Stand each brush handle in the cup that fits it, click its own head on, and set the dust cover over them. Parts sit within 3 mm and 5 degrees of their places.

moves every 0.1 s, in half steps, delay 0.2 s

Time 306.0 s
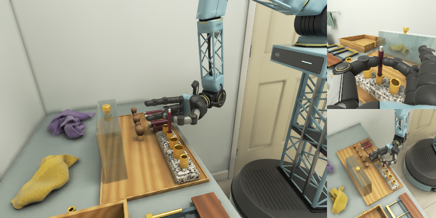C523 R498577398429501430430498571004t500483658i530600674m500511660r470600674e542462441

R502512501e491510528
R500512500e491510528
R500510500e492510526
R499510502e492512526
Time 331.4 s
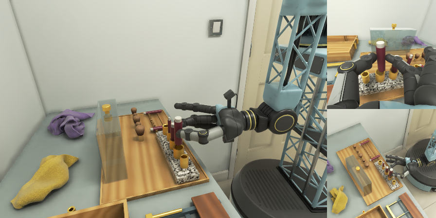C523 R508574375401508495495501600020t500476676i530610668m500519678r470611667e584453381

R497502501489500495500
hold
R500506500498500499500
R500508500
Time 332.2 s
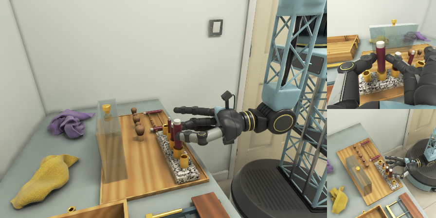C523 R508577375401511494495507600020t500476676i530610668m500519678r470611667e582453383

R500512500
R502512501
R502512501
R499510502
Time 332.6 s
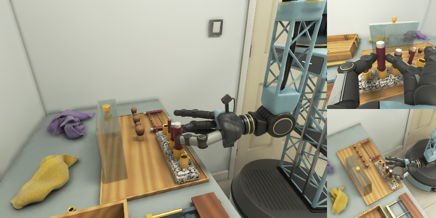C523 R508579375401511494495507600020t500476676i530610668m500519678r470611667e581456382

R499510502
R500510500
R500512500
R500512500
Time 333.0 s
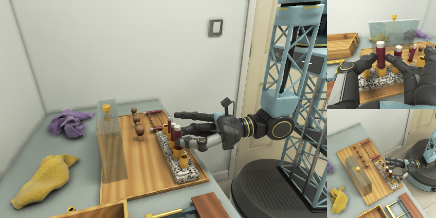C523 R508581375401511494495507600020t500476676i530610668m500519678r470611667e580458381

R500512500
R502510501e503510492
R502508501
R500506500
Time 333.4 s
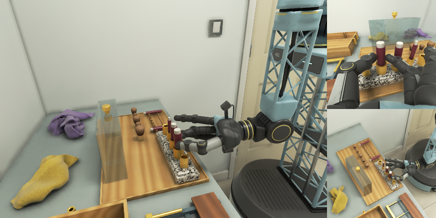C523 R508584375401511494495507600020t500476676i530610668m500519678r470611667e580461380

R499504502
hold
hold
Rt500503500
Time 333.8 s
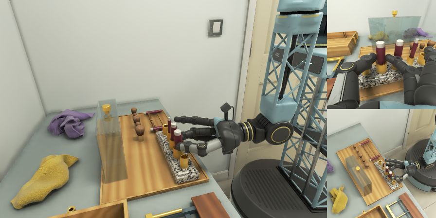C523 R508585375401511494495507600020t500476676i530610668m500519678r470611667e580462380

R503500499t500501500m500498499
R504500501t500500499m500501500
Rt500500499
Rt500499500m500501500
Rt500499500m500501500
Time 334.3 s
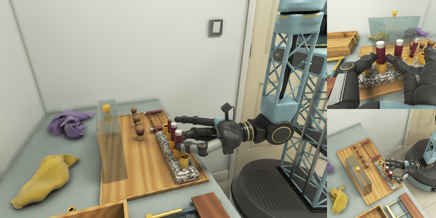C523 R508585375401511494495507600021t500476676i530610668m500520678r470611667e580462380

Rt500498500m500502500
R504500501t500497500m500502500
R520494502t500498500i500503498m500503500r500503498
R536488508499498497500t500499500i500509494r500508494
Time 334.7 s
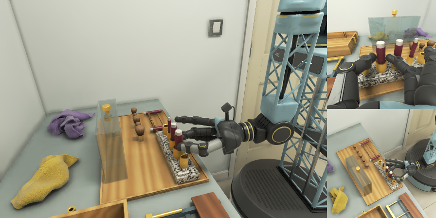C523 R509585375401511494495507600025t500474676i530610668m500522678r470611667e580462380

R535486527501496481500i500511492m500502500r500510493
R525490549503494463500i500509493r500509494
R511492568504492452500i500505495r500506495
R504494576504492449500i500505496r500504497e488382606
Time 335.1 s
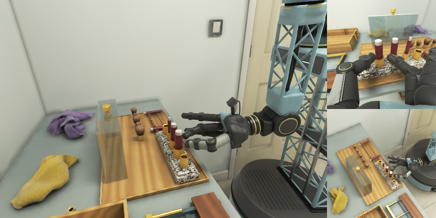C523 R515583382404528491493507600028t500473676i530620661m500525678r470622659e580451385

R492494585505494447500e488386619
R480494596505496447500i500503497r500505496e489392631
R469494605505496447500i500504496r500503497e489404638
R462496610504498449500i500504496r500501499
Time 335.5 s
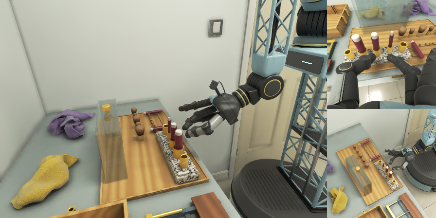C523 R514583398418557489492507599028t500473676i530622660m500525678r470624658e577429409

R456496608504500452500
R455496607506502453500
R453496606505502455500
R453496606503502453500
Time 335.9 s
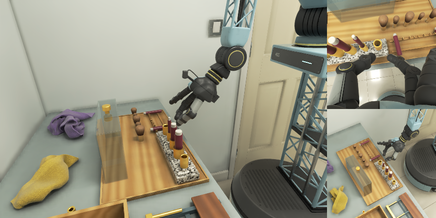C523 R506584420442581491494506600029t500473676i530621660m500525678r470625657e575416435

R453496606502502455500
R453498603504500456500
R452500601505498455500
R449500594505494455500e453540560
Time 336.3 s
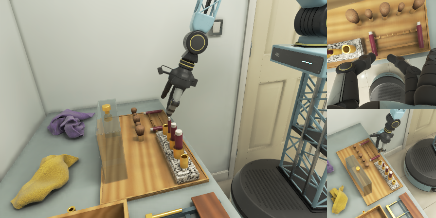C523 R497583441470595494497505600029t500473676i530621660m500525678r470625657e570415455

R445500583506488456500e444556549
R443502572508482457500
R442504559507476459500
R441508549506472460500
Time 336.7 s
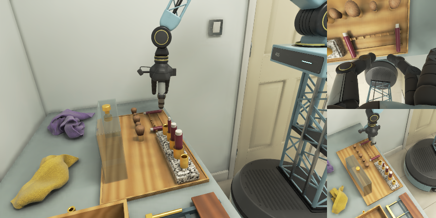C523 R487584459502600497490503599029t500473676i530621660m500525678r470625657e559426465

R455520537504478469500
R472540519504486481500
R490536508503492492500
hold
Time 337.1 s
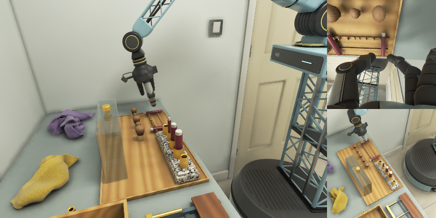C523 R478588467525597503476504597029t500473676i530621660m500525678r470625657e547444468

R500500500
hold
Ri500503497m500499500
R498506499t500504500m500497500
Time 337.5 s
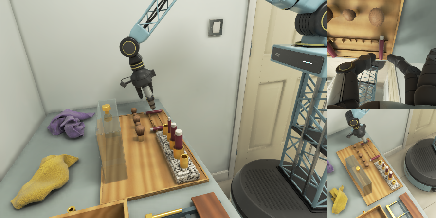C523 R477590468525597504474503597029t500473676i530621660m500525678r470625657e546446468

R497510498501496498500t500503499m500494498r500499501
R497518498t500499500i500504496m500499500r500500499
R499524497t500502500m500499500r500500499
R500526500t500505499i500503497m500493498r500499501
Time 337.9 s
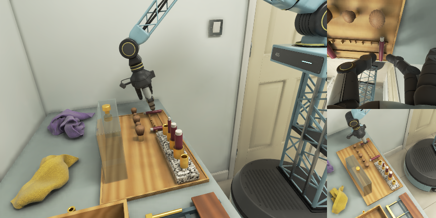C523 R477592467526596505472503596022t500475675i530620661m500521677r470624658e545448467

R500524500t500499501i500504496m500501501r500501499
R500520500t500499501m500501501
R500516500t500499501i500503497
R500510500t500501500
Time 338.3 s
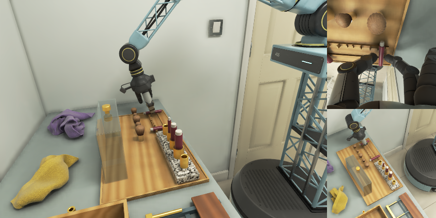C523 R477597467526596505472503596021t500476676i530619662m500520678r470624657e543451467

Ri500503497
Ri500503497
hold
Ri500508493m500499500
R502502501t500504500m500496500
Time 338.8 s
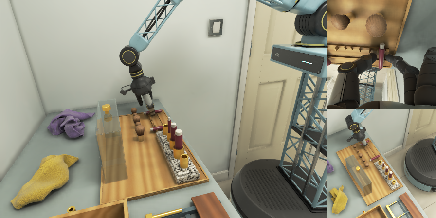C523 R477598467526596505472503596021t500476676i530616664m500521678r470624657e543452467

R503504502t500505500m500495500
Rt500505500m500495500
Rt500505500m500495500
Rt500501500m500495500
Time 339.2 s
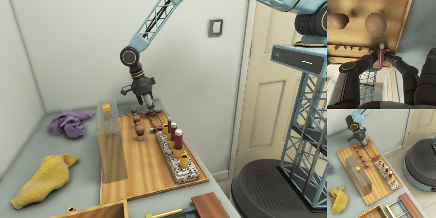C523 R477599467526596505472503596013t500480676i530621660m500517678r470624657e543452467

Rt500502499i500503498m500496498r500499501
Rt500503499i500499500m500495498r500497503
R500484500501500503500t500505499i500497502m500494498r500496504
R501462498i500494505m500495498r500494505
R507440486498502510500i500494505r500492506
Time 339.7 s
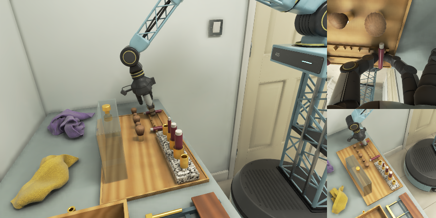C523 R477599467526596505472503596011t500481676i530621660m500515678r470623658e543451467

R514432469495504521500i500492506m500494498r500492506
R519428455493504531500i500495503r500494505
R523430443491504538500i500496502r500495504
R524432437490506539500
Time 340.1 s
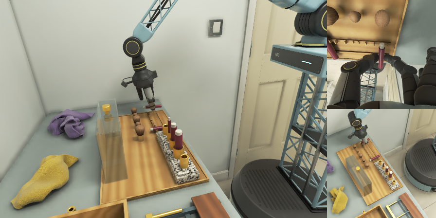C523 R479587463515599502474502597011t500481676i530614666m500516678r470615665e553434465

R529436423489504541500
R536438406488502542500
R541446392489500541500
R540454386490498539500
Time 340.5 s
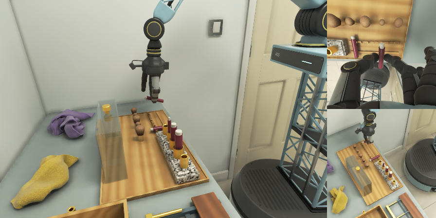C523 R485571445481598494476502597011t500482676i530611667m500516678r470611668e570414461

R538460385491498538500
R537462387489496536500
R540460386488496538500
R539462388490498539500e548480441
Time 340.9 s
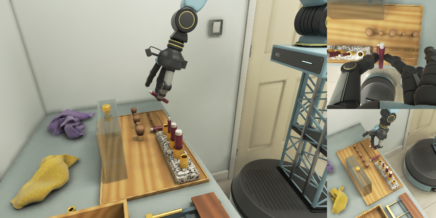C523 R491563424458590487475502597011t500482676i530611667m500516678r470611668e584404450

R539462384491498538500e543490438
R538462385491496538500e538496434
R538470385490498539500e522508433
R537484387490502542500e506526421
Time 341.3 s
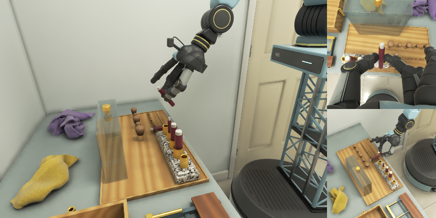C523 R499554400436574480472501596011t500482676i530611667m500516678r470611668e594401436

R532506398491508540500e490548403
R525530415492514536500e478568388
R521548432494518533500
R517558441494520530500
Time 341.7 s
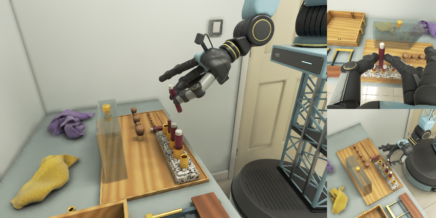C523 R507551378417552479475500597011t500482676i530611667m500516678r470611668e594409418

R515564447495520528500
R512570455495520525500
R511570466496516519500
R506566480499508512500
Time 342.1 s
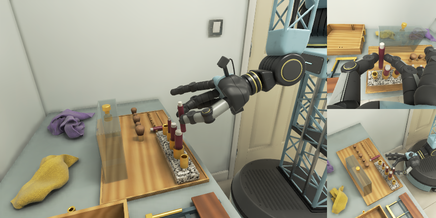C523 R510562367406533490489499599011t500482676i530611667m500516678r470611668e589430394

R502548494498504506500
R500524500
R500506500
hold
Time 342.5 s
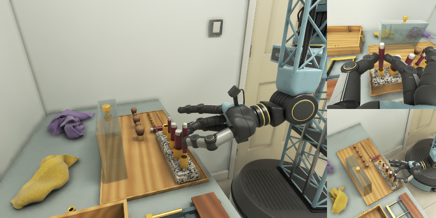C523 R511574363403525495495500600011t500482676i530611667m500516678r470611668e586443386

hold
R499500502501498498500
R497500505
R495502504499500497500
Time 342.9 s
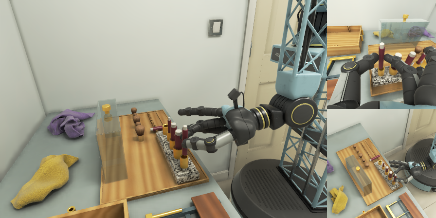C523 R511574363403526495495500600011t500482676i530611667m500516678r470611668e586443386

R496506502
R499508502
R501510503
R500510500
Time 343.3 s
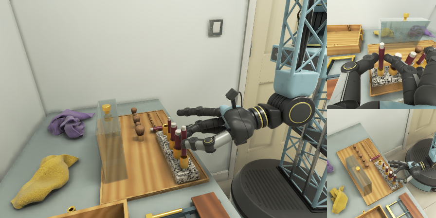C523 R511575363404527495495500600011t500482676i530611667m500516678r470611668e585443387

R500512500
R502512501
R501512503e502510490
R500510500e501512491
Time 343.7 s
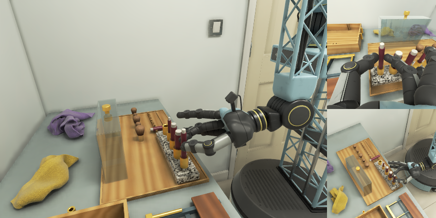C523 R511578364404527495495500600011t500482676i530611667m500516678r470611668e584445386

R500510500e499510494
R500512500
R500512500
R500512500
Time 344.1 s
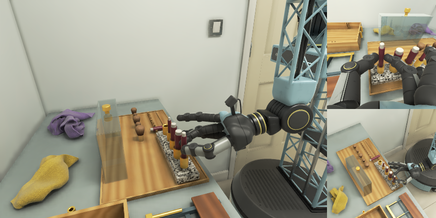C523 R510580364404527495495500600011t500482676i530611667m500516678r470611668e584447384

R502512501
R502510501
R500510500
R500510500
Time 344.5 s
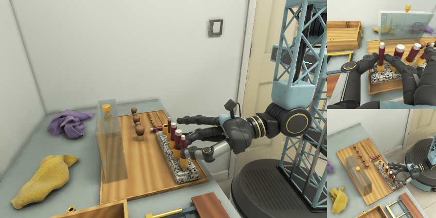C523 R511583364404527495495500600011t500481676i530611667m500515678r470611668e584450383

R500510500
hold
hold
R501500503
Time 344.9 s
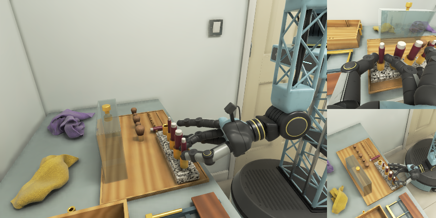C523 R511585363404527495495500600011t500481676i530611667m500516678r470611668e583452383

hold
hold
R502500501t500502499m500497499
R504500501t500501500m500501500
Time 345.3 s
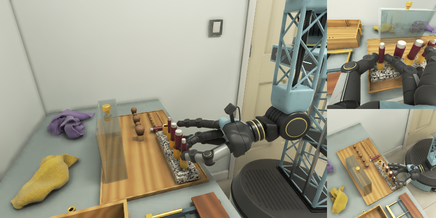C523 R511585364404527495495500600011t500481676i530611667m500515678r470611668e583451383

Rt500499500
Rt500499500m500501500
Rt500498500m500501500
hold
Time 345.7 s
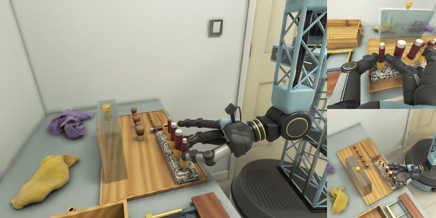C523 R511585364404527495495500600013t500481677i530611667m500517679r470611668e583451383

Rt500496500m500504500
Ri500505497r500505496
Rt500498499i500509494m500503499r500509493
R503498499i500510493r500511492
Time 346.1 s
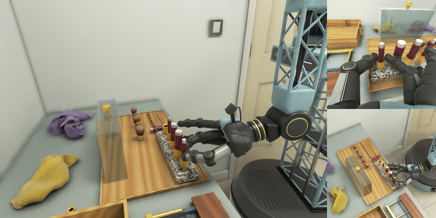C523 R511585364404527495495500600018t500478677i530611667m500519679r470611668e583452383

R518492503i500508494r500509493
R534482504501498498500i500505495
R536478515504488488500i500503497r500502498
R526478530507476476500i500502498r500503497
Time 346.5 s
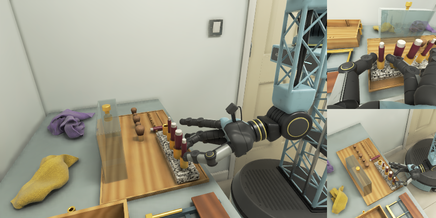C523 R514584364404527495494500600021t500477676i530622659m500521678r470623659e585449383

R515480545508466464500
R510482553508462457500m500499500
R501484562509470452500r500504496
R491486569510478451500e494406627
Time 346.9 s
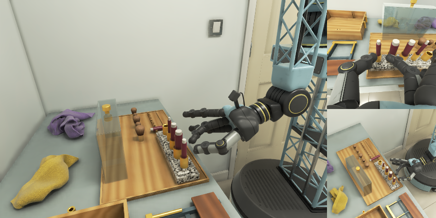C523 R519580370413545480476498597021t500477676i530624657m500521678r470622660e583431399

R480490574511488452500
R472494578511498452500
R466496581511506452500r500503497
R463496581513510453500
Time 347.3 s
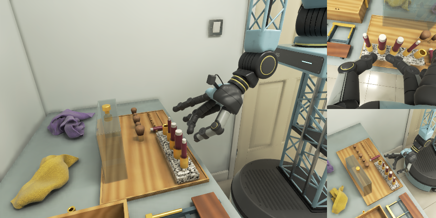C523 R517579384436572474464502593020t500477676i530624657m500520678r470622659e582415423

R461498580515512454500
R460498579514514456500r500505496
R457498580512514455500
R459500581512512455500r500503497
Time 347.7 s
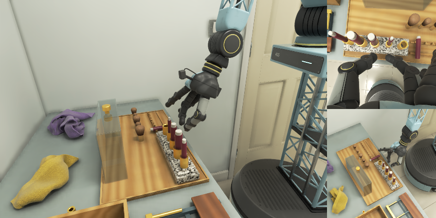C523 R510579400461591485473504596020t500477676i530624657m500520678r470621660e581411432

R453504575515508454500
R446510567515502454500e433560512
R439514560513496453500
R436520553512488455500
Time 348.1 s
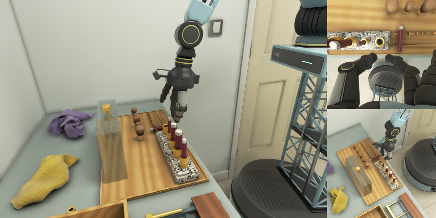C523 R502580416491600495481503598020t500477676i530624657m500520678r470625657e572419434

R439528538510484461500e414602518
R458540522507488473500e433588517
R478544514503494485500
R494528505
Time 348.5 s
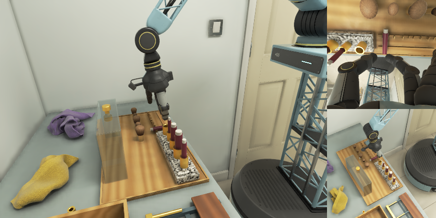C523 R490585426521598504473502596020t500477676i530624657m500520678r470625657e555438438

R498510499
hold
hold
R498506499500498500500t500499500m500502500
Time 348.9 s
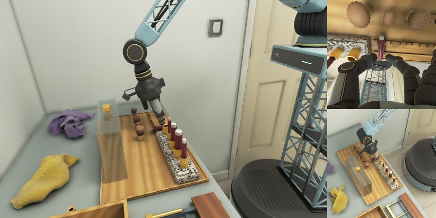C523 R488590427525597505472502596020t500477676i530624657m500520678r470625657e552442438

R495514497
R497522498
R498524499
R500526500
